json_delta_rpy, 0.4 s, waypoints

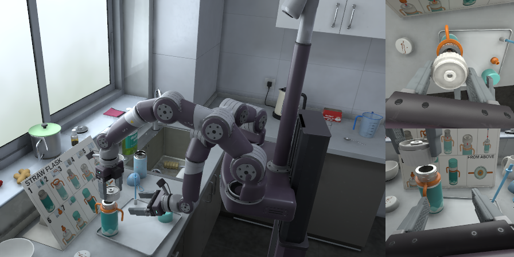R 464 91 136, 94 -16 -30, -12 -98 15, 81. L 552 136 205, -1 0 -100, -45 -90 1, 64. Base. Camera 104 1162 995, 13 -90 -42, -98 -18 6

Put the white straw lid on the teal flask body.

{"right": {"position": {"x": 35.8, "y": 54.1, "z": -22.4}, "rotation": {"roll": 7.0, "pitch": -8.0, "yaw": -3.2}}, "left": {"position": {"x": 13.7, "y": -2.3, "z": 2.6}, "rotation": {"roll": 0.3, "pitch": -0.2, "yaw": 2.4}, "grip": 0.58}}
